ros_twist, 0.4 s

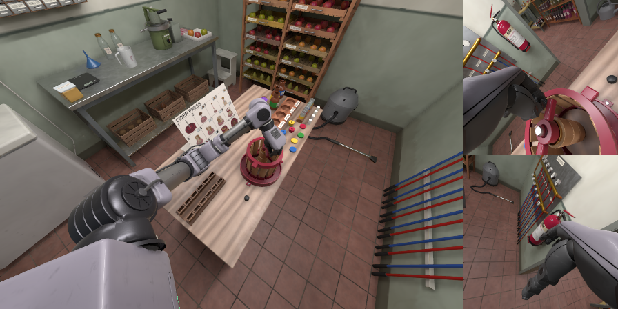R 423 -451 501, 0 0 -100, 100 0 0, 96, tips 15 -12 123, 26 105 124, 5 106 125, -16 106 122, -40 102 103. L 534 378 209, 13 4 -99, -29 96 0, 0, tips 14 -47 120, 21 -51 126, 5 -49 125, -12 -43 57, -28 -40 52. Base. Head 65 54. Camera 190 66 789, 24 53 -81, 91 -42 0

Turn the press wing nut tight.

right_twist: {linear: {x: 0.000, y: 0.000, z: 0.000}, angular: {x: 0.00, y: 0.00, z: 0.00}}
right_gripper: {position: 0.096}
right_thumb: {thumb_x: 0.000, thumb_y: 0.000, thumb_z: 0.000}
right_index: {index_x: 0.000, index_y: 0.000, index_z: 0.000}
right_middle: {middle_x: 0.000, middle_y: 0.000, middle_z: 0.000}
right_ring: {ring_x: 0.000, ring_y: 0.000, ring_z: 0.000}
right_little: {little_x: 0.000, little_y: 0.000, little_z: 0.000}
left_twist: {linear: {x: -0.022, y: 0.003, z: -0.001}, angular: {x: 0.00, y: 0.00, z: 0.00}}
left_gripper: {position: 0.000}
left_thumb: {thumb_x: 0.000, thumb_y: 0.004, thumb_z: 0.001}
left_index: {index_x: 0.000, index_y: -0.003, index_z: 0.001}
left_middle: {middle_x: 0.000, middle_y: -0.003, middle_z: 0.001}
left_ring: {ring_x: 0.000, ring_y: 0.000, ring_z: -0.003}
left_little: {little_x: 0.000, little_y: -0.003, little_z: -0.003}
cmd_vel: {linear: {x: 0.000, y: 0.000}, angular: {z: 0.000}}
head: {pan: 0.00, tilt: 0.00}
